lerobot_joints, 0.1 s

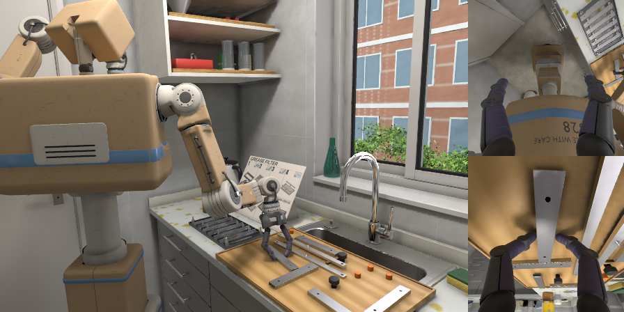R joints -18 15 26 96 47 -101 -6, 100 -550 32, -27 -12 -96, 41 -91 0, 32, tips 0 -24 146, 0 24 147. L joints 147 -6 -103 89 -70 57 -81, 284 14 504, 0 0 -100, 0 -100 0, 126, tips 0 75 146, 0 -74 147. Torso joints 660. Base. Camera -894 -419 552, 99 1 -17, 0 -100 -4
{"right_j1.pos": -17.6, "right_j2.pos": 15.3, "right_j3.pos": 26.3, "right_j4.pos": 95.9, "right_j5.pos": 46.9, "right_j6.pos": -101.5, "right_j7.pos": -5.7, "right_grip.pos": 25, "right_thumb_x.pos": 0.0, "right_thumb_y.pos": -24.4, "right_thumb_z.pos": 146.2, "right_index_x.pos": 0.0, "right_index_y.pos": 24.0, "right_index_z.pos": 146.6, "left_j1.pos": 147.4, "left_j2.pos": -6.2, "left_j3.pos": -102.6, "left_j4.pos": 88.8, "left_j5.pos": -69.6, "left_j6.pos": 57.2, "left_j7.pos": -80.7, "left_grip.pos": 100, "left_thumb_x.pos": 0.0, "left_thumb_y.pos": 74.6, "left_thumb_z.pos": 146.0, "left_index_x.pos": 0.0, "left_index_y.pos": -74.0, "left_index_z.pos": 146.6, "t1.pos": 660.3, "forward.pos": 0.0, "left.pos": 0.0, "turn_left.pos": 0.0}

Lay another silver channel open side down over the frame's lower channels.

{"right_j1.pos": -17.6, "right_j2.pos": 15.2, "right_j3.pos": 26.3, "right_j4.pos": 95.9, "right_j5.pos": 46.9, "right_j6.pos": -101.3, "right_j7.pos": -5.7, "right_grip.pos": 20, "right_thumb_x.pos": 0.0, "right_thumb_y.pos": -19.4, "right_thumb_z.pos": 146.2, "right_index_x.pos": 0.0, "right_index_y.pos": 19.0, "right_index_z.pos": 146.6, "left_j1.pos": 147.4, "left_j2.pos": -6.3, "left_j3.pos": -102.7, "left_j4.pos": 88.7, "left_j5.pos": -69.5, "left_j6.pos": 57.3, "left_j7.pos": -80.8, "left_grip.pos": 100, "left_thumb_x.pos": 0.0, "left_thumb_y.pos": 74.6, "left_thumb_z.pos": 146.0, "left_index_x.pos": 0.0, "left_index_y.pos": -74.0, "left_index_z.pos": 146.6, "t1.pos": 660.3, "forward.pos": 0.0, "left.pos": 0.0, "turn_left.pos": 0.0}
